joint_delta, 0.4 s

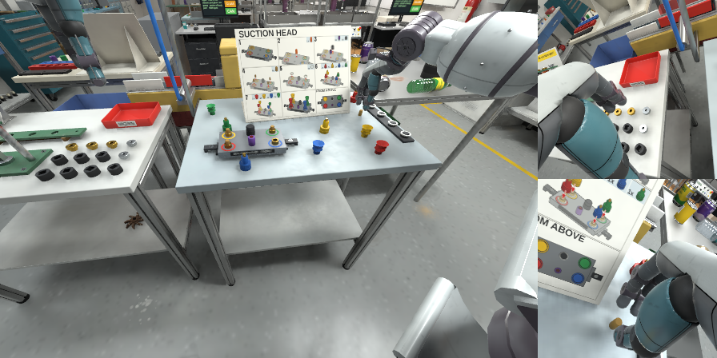R joints 120 101 -80 100 67 -67 44, 587 -788 53, 0 0 -100, 76 -65 0, 23, tips 21 36 153, 34 80 155, 9 80 154. L joints 138 24 -74 99 69 -98 70, 768 -45 265, 0 0 -100, -100 0 0, 119, tips 22 14 152, 30 -130 154, 6 -130 154. Torso joints 283. Base. Camera 241 -51 375, 55 -44 -71, -62 -78 0

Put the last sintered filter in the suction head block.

R486501487503492524514501t500500500m500501500
